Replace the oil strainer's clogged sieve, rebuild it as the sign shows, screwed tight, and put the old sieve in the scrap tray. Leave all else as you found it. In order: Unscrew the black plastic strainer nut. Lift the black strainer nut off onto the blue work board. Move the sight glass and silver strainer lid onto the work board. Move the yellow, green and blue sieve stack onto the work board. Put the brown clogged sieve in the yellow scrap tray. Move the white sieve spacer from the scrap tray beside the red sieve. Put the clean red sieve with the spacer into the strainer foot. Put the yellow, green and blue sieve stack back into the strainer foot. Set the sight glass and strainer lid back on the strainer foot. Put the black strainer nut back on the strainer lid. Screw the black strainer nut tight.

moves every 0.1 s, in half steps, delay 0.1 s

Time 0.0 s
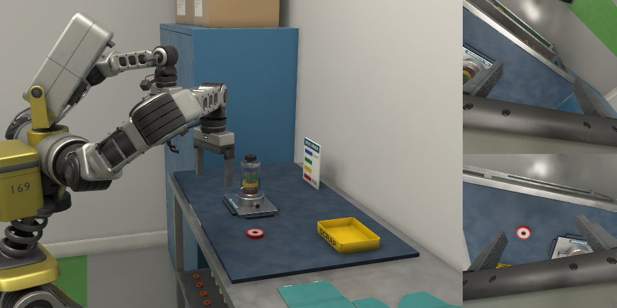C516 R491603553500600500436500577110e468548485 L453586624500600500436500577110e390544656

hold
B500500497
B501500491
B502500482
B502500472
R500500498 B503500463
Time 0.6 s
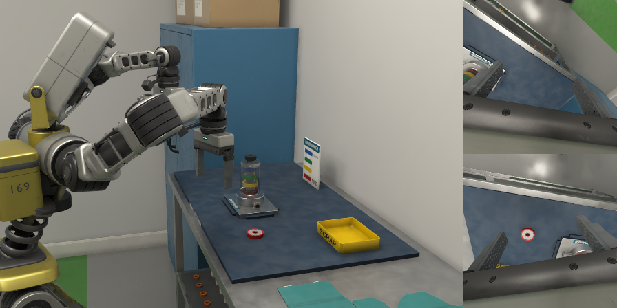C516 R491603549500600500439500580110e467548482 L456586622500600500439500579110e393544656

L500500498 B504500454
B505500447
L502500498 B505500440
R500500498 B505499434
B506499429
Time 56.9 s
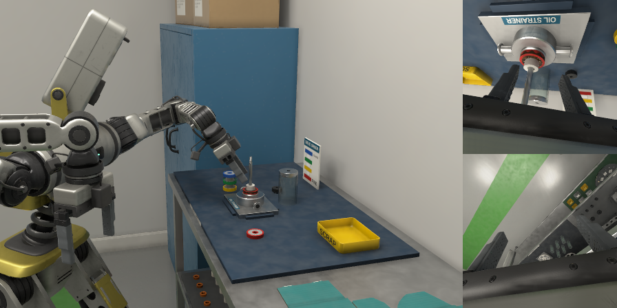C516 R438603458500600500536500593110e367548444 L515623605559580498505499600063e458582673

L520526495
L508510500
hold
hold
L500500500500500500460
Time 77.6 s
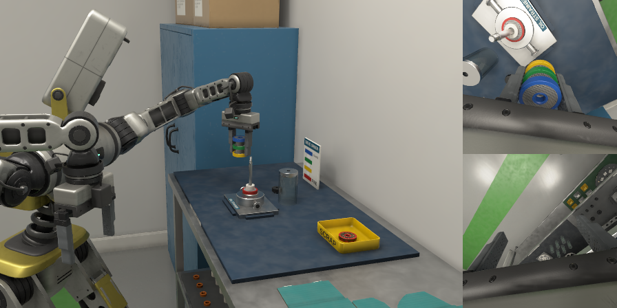C516 R438603458500600500536500593110e367549444 L510604619500600500416500554045e464571667

L521478449500464500500
L520480451500466500500
L520484453498466500500
L515492463498472500500
L510502478500484500500
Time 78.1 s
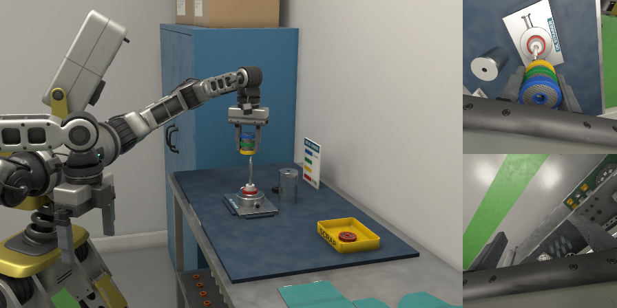C516 R438603458500600500536500593110e367549444 L515599607500600500404500526045e470565659

L505506489500492500500
hold
hold
hold
L500508500
L500516500
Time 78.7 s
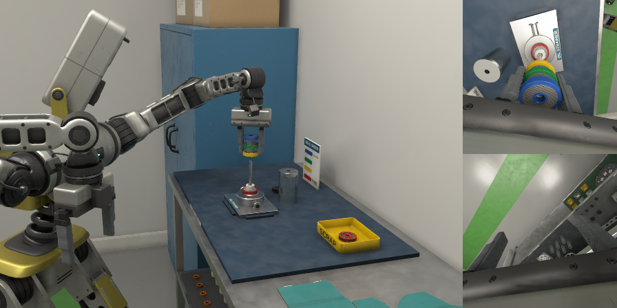C516 R438603458500600500536500593110e367549444 L517599604500600500402500518045e472564656

L500524502
L500530502
L500538500
L500546500e498510508
L500550500
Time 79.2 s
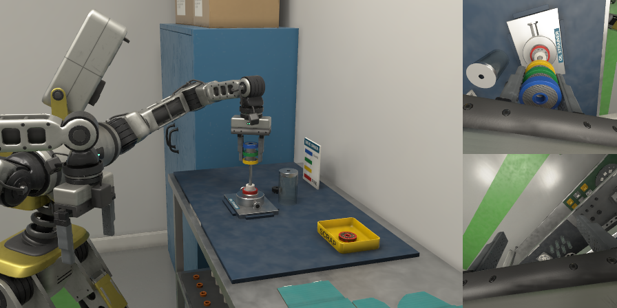C516 R438603458500600500536500593110e367549444 L517606604499600500402499518045e472566658

L500548500
L500548500
L500546500
L500536500
L500522500
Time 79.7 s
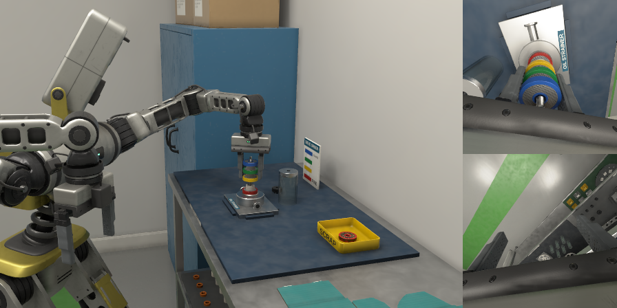C516 R438603458500600500536500593110e367548444 L517621604499600500402499518045e472571660

L500510500
hold
hold
L500502500500500500518
hold
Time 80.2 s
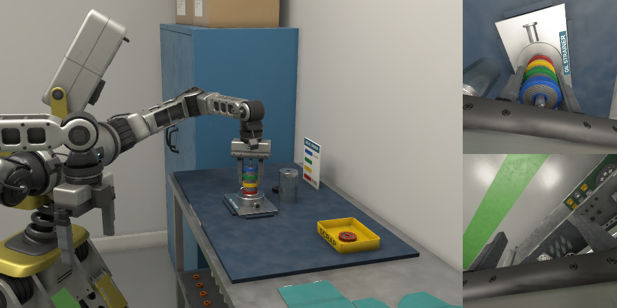C516 R438603458500600500536500593110e367548444 L517623604500600500402500518051e472571660

hold
hold
L500492500
L500478500
L502454500500498500500
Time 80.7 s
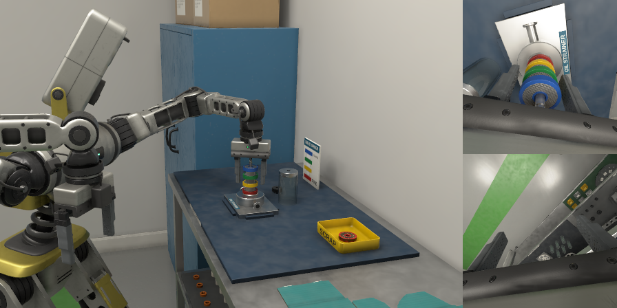C516 R438603458500600500536500593110e367548444 L517621604500600500402500518063e472571660

L504428501
L508410502500492500500e499464485
L514402503500486500500e501456478
L521412505500480500500
L531434508500472500500
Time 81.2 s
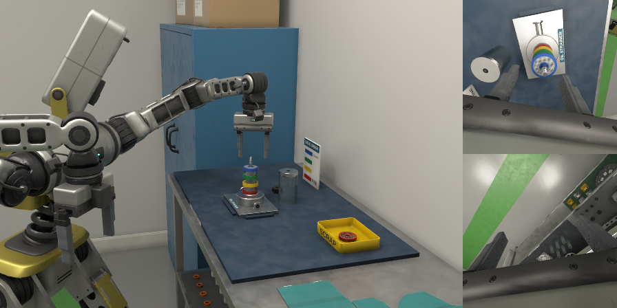C516 R438603458500600500536500593110e367549444 L520598605500600500400500508063e472562655

L536460511500466500500
L538486511502464500500
L539508510502464500500
L539520510500466498500
L538528511500466498511
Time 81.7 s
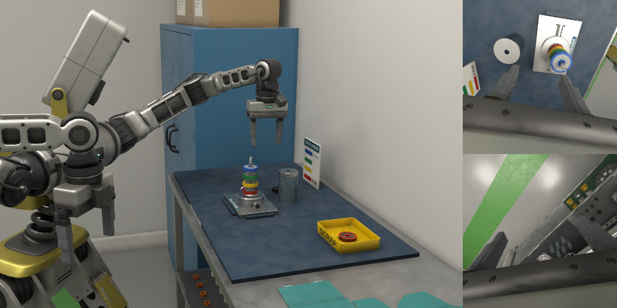C516 R438603458500600500536500593110e367549444 L529594607499600500402499478063e475560650

L538532511500464500500
L539536510500464500500
L539536510500466498500
L538538511500466498500
L539542510500464500500
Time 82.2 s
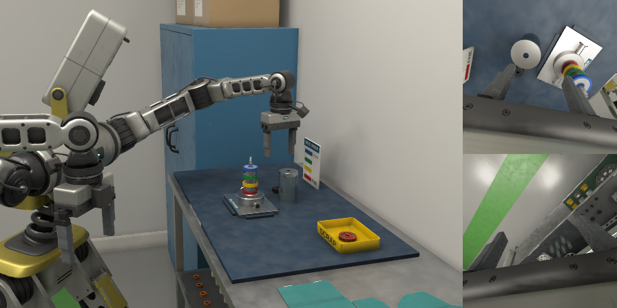C516 R438603458500600500536500593110e367549444 L541604610500600500417500445074e479563645

L533540508500470500500
L521534505500480500500
L512522503500490498500
hold
hold
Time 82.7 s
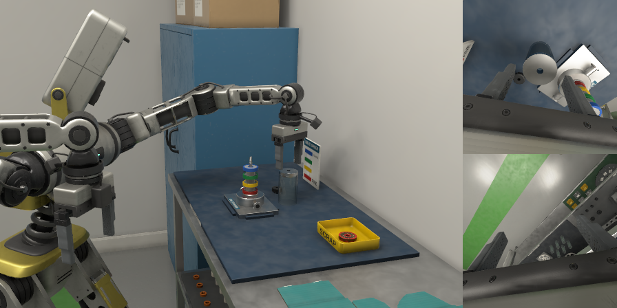C516 R438603458500600500536500593110e367549444 L546612612500600500427500432074e482566643

hold
L500510500
L500524500e499502504
L500538502
L500544502
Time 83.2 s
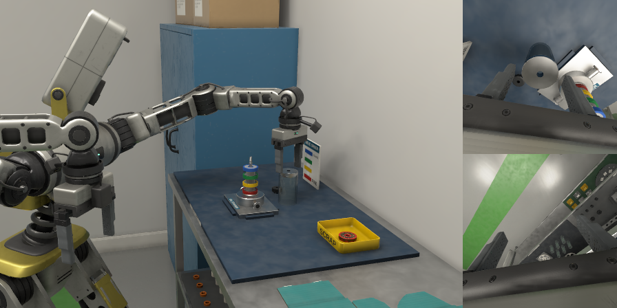C516 R438603458500600500536500593110e367548444 L546615612500600500427500432074e482566643

L500538502
L500524500
L500512498
hold
L500500500
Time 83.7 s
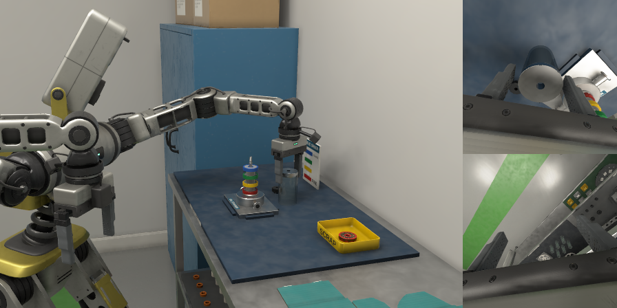C516 R438603458500600500536500593110e367548444 L546623612500600500427500432074e482569645

L500498500500500500460
L500498500500500500460
L500500500500500500460
L500500500500500500490
L500498500500500500490
L500490500500500500490
L500476500
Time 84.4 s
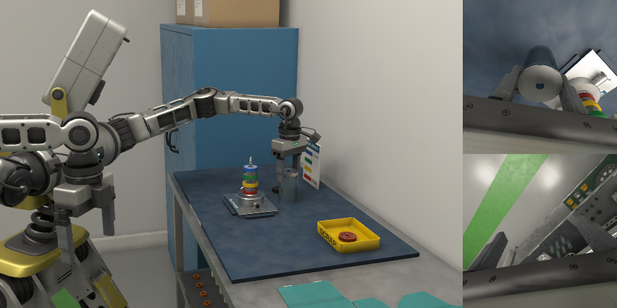C516 R438603458500600500536500593110e367548444 L546623612500600500427500432057e482569645

L499452498498498500500
L497432497498496500500
L490410498500492500500
L484398496500486500500
L473400491500476500500
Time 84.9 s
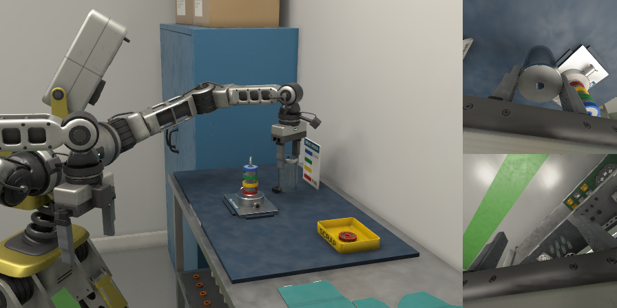C516 R438603458500600500536500593110e367548444 L545609612500600500429500429057e481564643

L466412489500468500500e483458496
L461430490500466500500
L459446490502464500500
L460462488500464500500
L462472489500464500500
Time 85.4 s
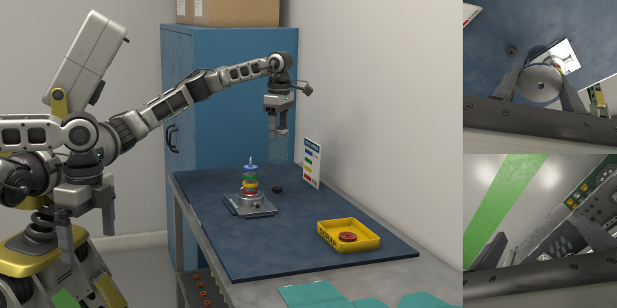C516 R438603458500600500536500593110e367549444 L535586609500600500455500411057e476554644

L461478490500464502500
L460482488500462502500
L460484488500462500500
L459484490500464500500
L459488490500464500500
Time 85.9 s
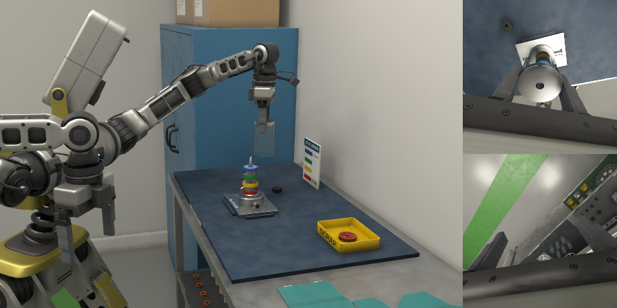C516 R438603458500600500536500593110e367549444 L524582606500600500489500401057e472552649

L462492489500466500500
L471500491500474500500
L484504496500484500500
L494504499
hold
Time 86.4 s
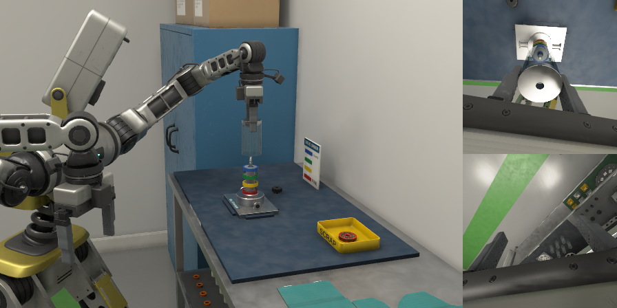C516 R438603458500600500536500593110e367549444 L517581604500600500512500401057e469552652

hold
hold
L498508500e497498503
L499518498e496502507
L498532500e500512510
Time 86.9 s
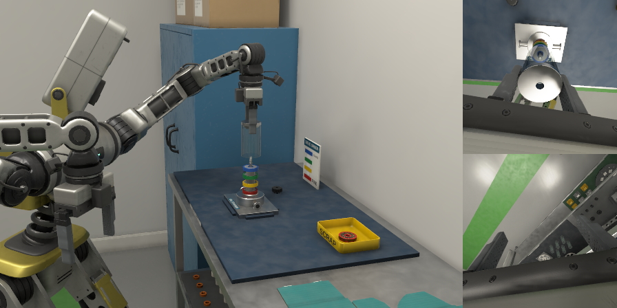C516 R438603458500600500536500593110e367548444 L517583603500600500512500401057e469552652

L500544500e501518513
L500548500e501520513
L500550500e501520513
L500554500e501520513
L500558500e501522513
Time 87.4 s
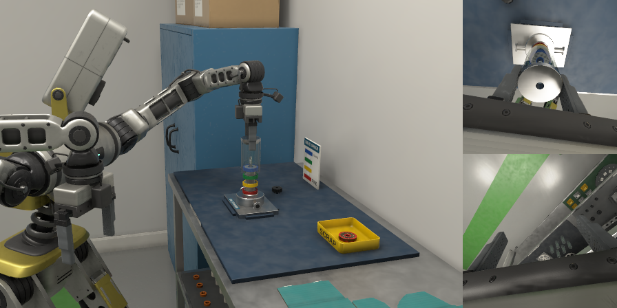C516 R438603458500600500536500593110e367549444 L517598603500600500512500401057e469558656

L498552500e502520511
L500540500e502516509
L500534500e501512506
L500532500e501510504
L500526500
